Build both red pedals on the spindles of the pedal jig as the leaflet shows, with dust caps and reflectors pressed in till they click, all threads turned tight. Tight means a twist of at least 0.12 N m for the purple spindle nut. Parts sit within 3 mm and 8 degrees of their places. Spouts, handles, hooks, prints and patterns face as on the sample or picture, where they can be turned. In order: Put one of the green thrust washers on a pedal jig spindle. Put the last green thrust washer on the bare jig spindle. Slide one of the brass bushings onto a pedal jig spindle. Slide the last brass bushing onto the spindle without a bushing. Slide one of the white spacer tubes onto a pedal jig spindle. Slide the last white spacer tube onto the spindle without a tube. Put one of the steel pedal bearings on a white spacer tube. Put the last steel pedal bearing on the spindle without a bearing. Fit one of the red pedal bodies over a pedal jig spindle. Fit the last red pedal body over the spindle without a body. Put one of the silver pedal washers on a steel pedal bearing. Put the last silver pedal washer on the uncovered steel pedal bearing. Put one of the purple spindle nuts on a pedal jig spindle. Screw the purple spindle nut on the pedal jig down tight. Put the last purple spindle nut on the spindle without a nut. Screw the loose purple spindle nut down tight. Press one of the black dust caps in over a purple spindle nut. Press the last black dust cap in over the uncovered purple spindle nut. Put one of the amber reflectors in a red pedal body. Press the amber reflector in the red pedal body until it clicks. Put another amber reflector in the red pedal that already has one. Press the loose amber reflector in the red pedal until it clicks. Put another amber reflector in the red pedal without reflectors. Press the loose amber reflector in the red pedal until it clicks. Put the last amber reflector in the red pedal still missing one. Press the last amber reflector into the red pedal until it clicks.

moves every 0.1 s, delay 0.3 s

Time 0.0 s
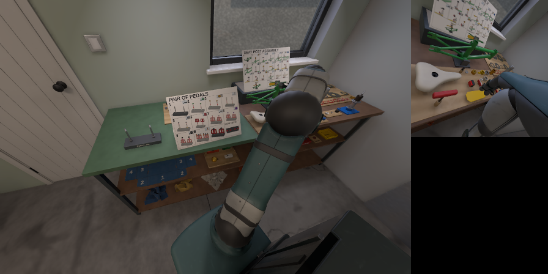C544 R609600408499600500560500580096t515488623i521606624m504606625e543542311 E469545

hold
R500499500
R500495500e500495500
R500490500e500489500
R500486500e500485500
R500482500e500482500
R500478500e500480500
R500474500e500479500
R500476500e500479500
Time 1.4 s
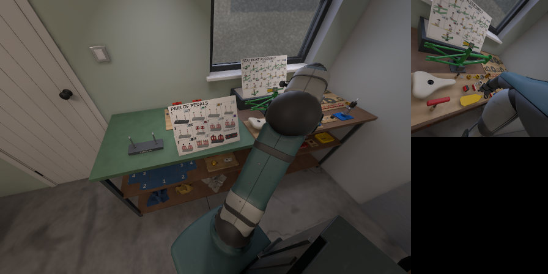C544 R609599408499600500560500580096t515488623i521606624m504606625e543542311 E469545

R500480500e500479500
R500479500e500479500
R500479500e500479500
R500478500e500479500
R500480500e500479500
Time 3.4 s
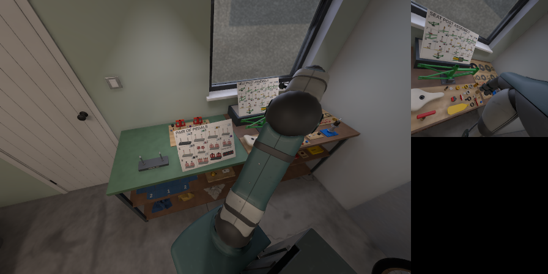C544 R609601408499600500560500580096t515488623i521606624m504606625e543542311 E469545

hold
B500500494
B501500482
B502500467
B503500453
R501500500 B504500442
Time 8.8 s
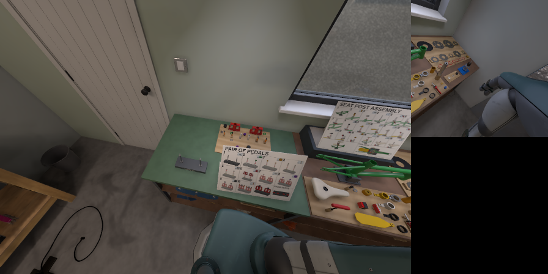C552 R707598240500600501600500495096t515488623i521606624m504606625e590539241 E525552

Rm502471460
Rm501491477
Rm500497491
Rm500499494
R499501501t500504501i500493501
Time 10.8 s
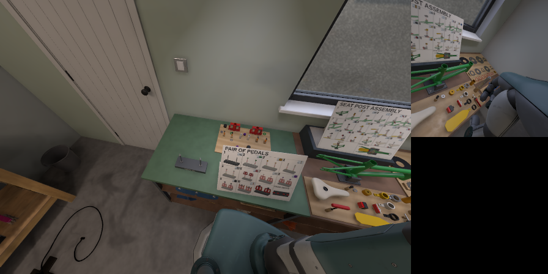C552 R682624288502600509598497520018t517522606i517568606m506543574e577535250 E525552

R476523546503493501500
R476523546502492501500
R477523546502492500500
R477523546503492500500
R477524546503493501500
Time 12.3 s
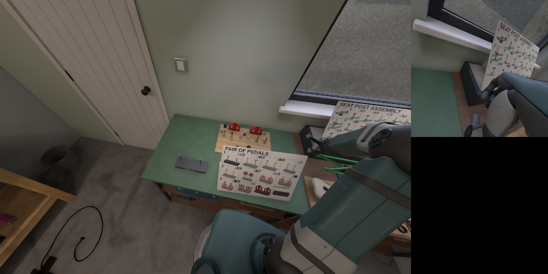C552 R645663361492598519582496557020t517522606i517572607m506543574e587550283 E525552

R480526545502495501500
R480526544502496501500
R481526544502497502500
R482526544502497502500
R482526544502497502500
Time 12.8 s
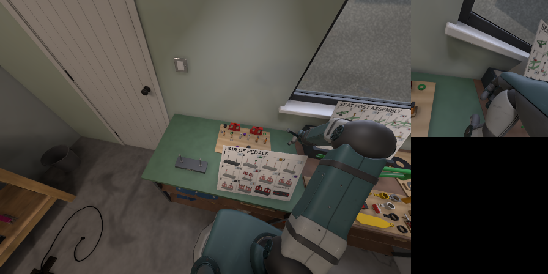C552 R634678386487597521576497565020t517522606i517572607m506543574e588564299 E525552

R482526543502497501500
R483526542502497501500
R484524539501498502500
R487520532501498502500
R490514525
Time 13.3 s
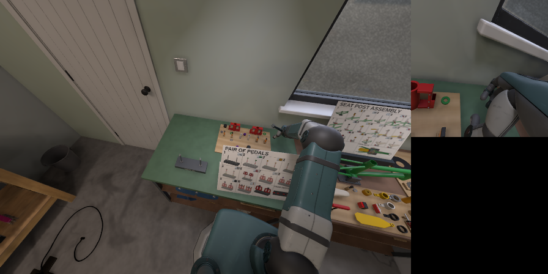C552 R623692409482596522572498570020t517522606i517572607m506543574e586584314 E525552

R495507514
R499502504501500500500
hold
hold
hold
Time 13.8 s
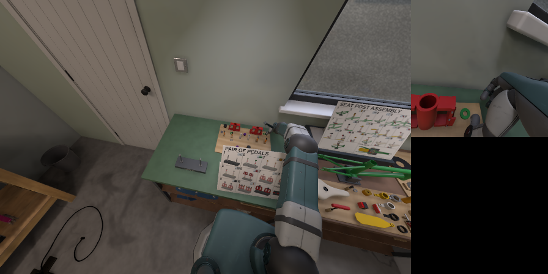C552 R617701423479595522570499572020t517522606i517572607m506543574e583602320 E525552

hold
R500500500
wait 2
R496509504500499500500
R493517507
R493519507500498500500
R494517506
R497515503
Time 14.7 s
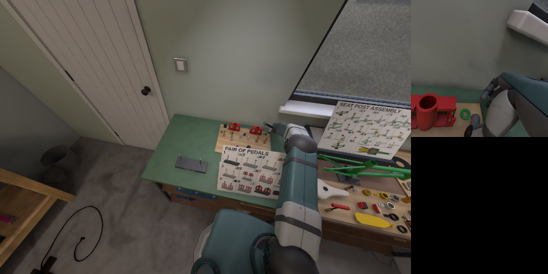C552 R617702424479595523569498572020t517522606i517572607m506543574e583604321 E525552

R499512501
R500506500
R500502500
R500500500
hold
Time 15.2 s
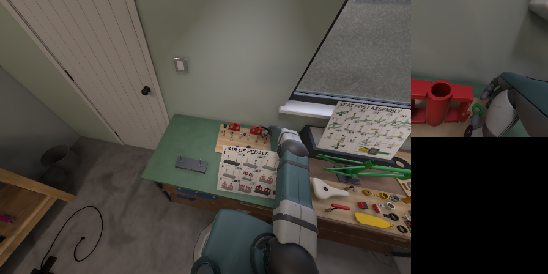C552 R614711426478595522568499573020t517522606i517572607m506543574e582614322 E525552

hold
R500501500
R500502500
hold
hold
hold
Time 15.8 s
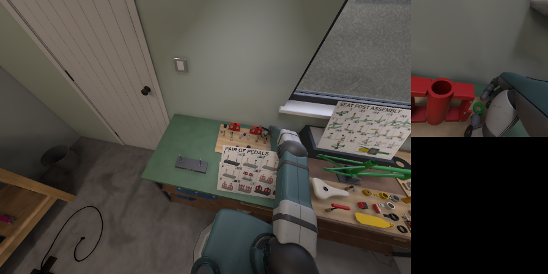C552 R614712426478595522568498573020t517522606i517572607m506543574e582615322 E525552

R500501500
R500502500
R500502500
hold
hold
hold
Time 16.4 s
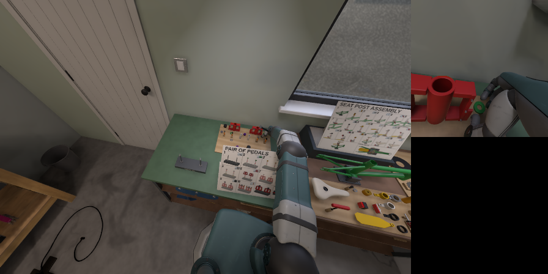C552 R614713426478595522568498573020t517522606i517572607m506543574e582615322 E525552

R500501500
R500502500
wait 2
Rt500505500i500495500
R500500500
hold
Ri500495500
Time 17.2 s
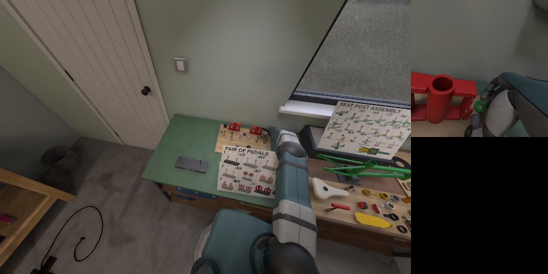C552 R614713426478595522568498573020t517522606i517572607m506543574e582616322 E525552

hold
Rt500497500i501495500
Ri501495500
Ri501495500
Ri500495500
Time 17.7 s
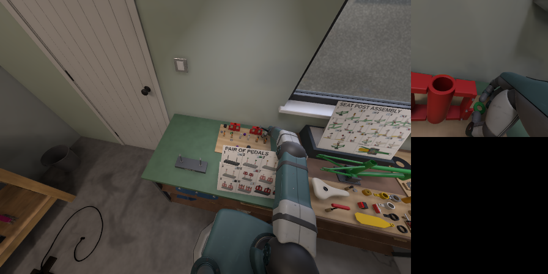C552 R614713426478595522568498573012t517527606i518565608m506543574e582616322 E525552

Ri500495500
Ri499500500
Rt500503500i500499499m500500499
Rt500504499i501498498m500500497
hold
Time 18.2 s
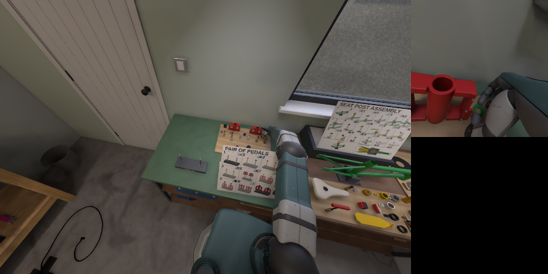C552 R614713426478595522568498573012t517524606i518559608m506543574e582616322 E525552

R500496500t500503499i501495498m500500497
R500491500m500500497
R500488499m500500497
R500488499
R499489498m500500497
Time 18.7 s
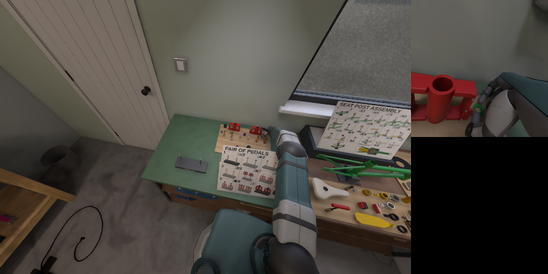C552 R614712426478595522568499573011t517526607i519560608m506543571e582615322 E525552

R497489496
R493487489
R488483481499500501500m500501498
R481479471
R476477464498499501500
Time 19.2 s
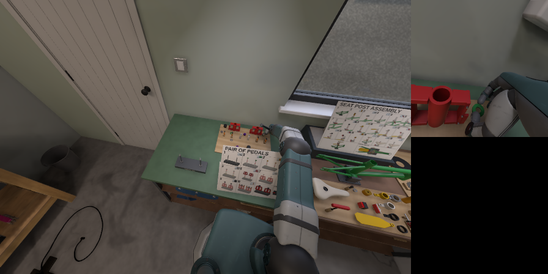C552 R614706425478595522568498573011t518526607i518560609m506543567e582608322 E525552

R472476462498498501500
R468476463498498501500
R463478468497496501500
R458479473497495501500
R454481479497493501500
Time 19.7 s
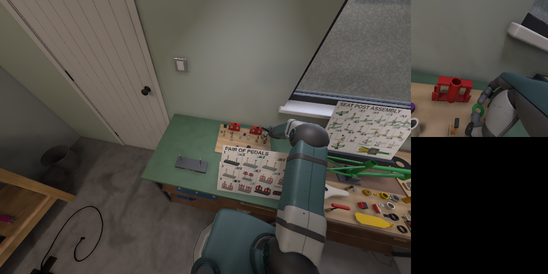C552 R603695409477595521567500574011t518526607i518560609m506544565e578583316 E525552

R450483485497492501500
R448485491497491501500
R446487495497490500500
R445488496497489500500
R445489496497489500500
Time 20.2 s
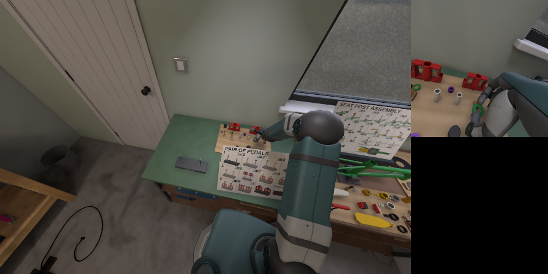C552 R581684394474595514559504581011t518526607i518560609m506544565e567564309 E525552

R444489496497489500500
R444490496498489500500
R445491495499489500500
R444491494499489500500
R444492494498489500500
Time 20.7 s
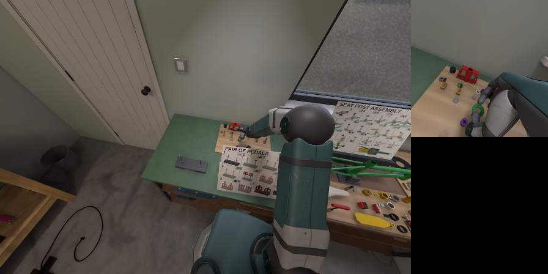C552 R552677391472596504542508591011t518526607i518560609m506544565e555557305 E525552

R445493493499489499500
R445494491500489500500
R445496488500489500500
R446498485501489500500
R447500483502490501500t499502498
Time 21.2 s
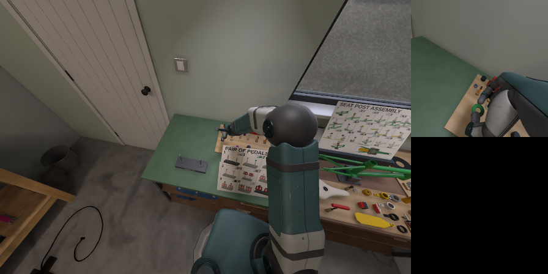C552 R523673387473596496522510597011t518526607i518560609m506544565e543555301 E525552

R447502480503490502500
R448503478503490502500
R449504477503490502500
R450505476503490502500
R452506476503491503500
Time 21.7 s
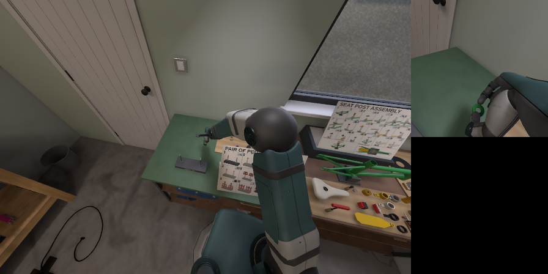C552 R494672378474596493501507600011t518526607i518560609m506544565e531554298 E525552

R455506476503492503500
R463506480503493503500
R473504486502495502500
R485502492501497501500
hold
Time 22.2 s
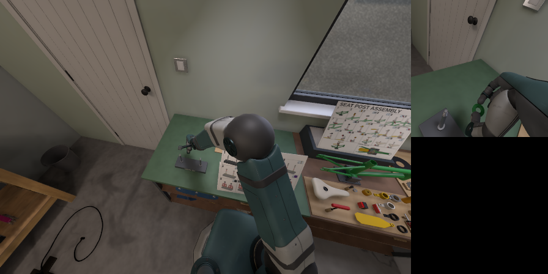C552 R468675365471596494483501599011t517526607i518560609m506544565e520556294 E525552

hold
R500500499
hold
hold
hold
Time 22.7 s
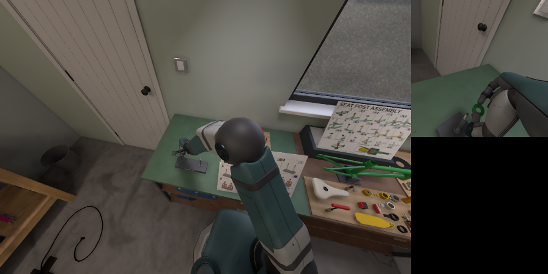C552 R461676361470595495478499598011t517526607i518560609m506544565e516557294 E525552

R497505499500500501500
R493511498500501502500
R492513498500501503500
R494512498
R498511498500500501500
R499510499
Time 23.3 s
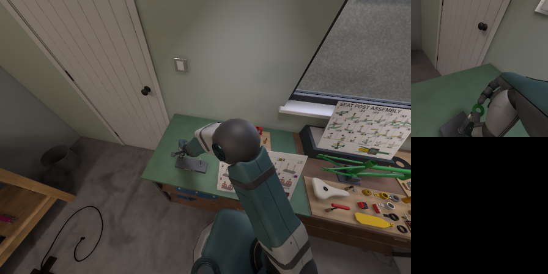C552 R459679361468595495479498598011t517526607i518560609m506544565e515559294 E525552

R500510500
R500508501
R501505500
hold
R500500500
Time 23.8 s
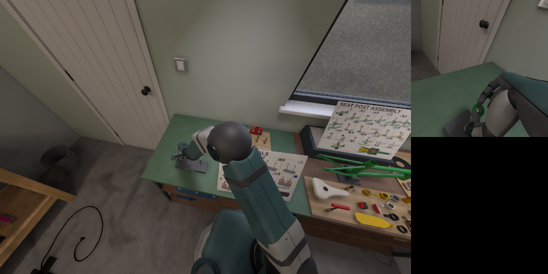C552 R458685360467594495479498598011t517526607i518560609m506544565e512563297 E525552

hold
hold
R501501500
R501502501
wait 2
R500500500
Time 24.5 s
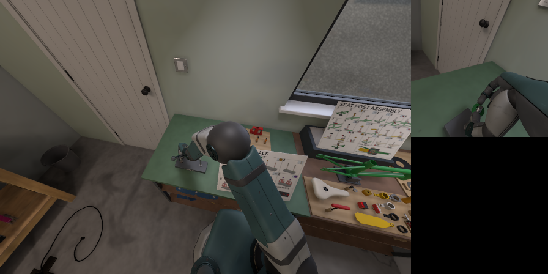C552 R458686361467594495479498598011t517526607i518560609m506544565e512564298 E525552

R499500500
R499500499
hold
hold
R501500500
R502500500
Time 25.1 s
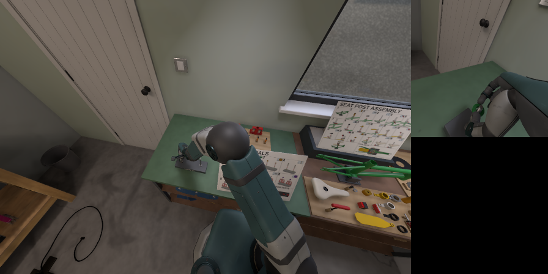C552 R458687361467594495479498598011t517526607i518560609m506544565e512564298 E525552

R502500501
R500500501
R499501500
hold
R499500499
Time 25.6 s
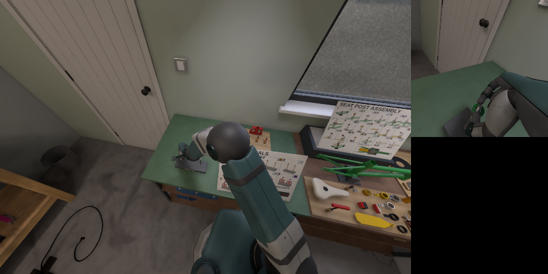C552 R458687361467594495479498598011t517526607i518560609m506544565e512564298 E525552

R500500499
R501501500
hold
R500501500
R500501500
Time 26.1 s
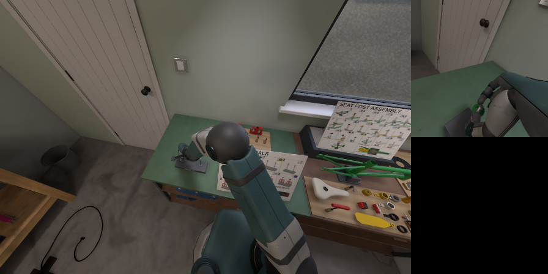C552 R458687361467594495479498598011t517526607i518560609m506544565e512565298 E525552

Rt498502499i501494497
hold
hold
hold
R500507500
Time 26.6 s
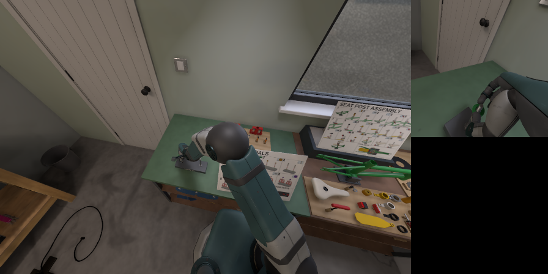C552 R458688361467594495479498598011t516526607i518560609m506544565e512565298 E525552

R500514500
R500517500
R500517500
R500517500
R500517500
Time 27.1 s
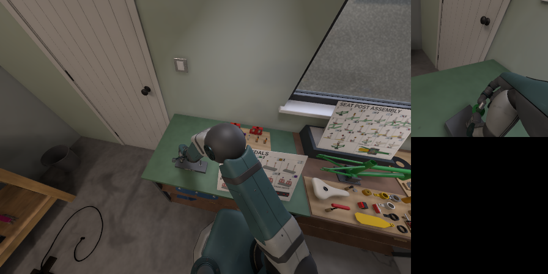C552 R458692361467594495479498598011t515526607i518560609m506544565e511567299 E525552

R500517500
R500517500
R501514501t501502498
R501510501
R500505500
